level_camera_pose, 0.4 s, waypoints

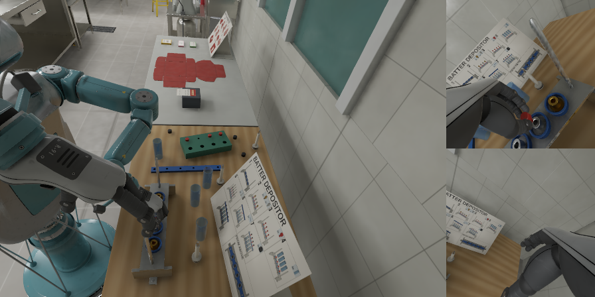R -127 314 179, 0 100 0, 99 0 -16, 96, tips 15 -12 123, 21 106 124, 4 106 125. L -150 724 405, 3 100 -1, -100 3 6, 11, tips 15 -34 124, 24 -61 125, 7 -61 125. Base. Camera 856, 8 69 72, 99 -11 0
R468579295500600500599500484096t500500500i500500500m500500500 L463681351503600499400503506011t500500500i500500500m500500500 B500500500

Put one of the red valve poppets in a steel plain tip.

R468578295 L463688351503600499400503506000t500494499i500502500m500502500
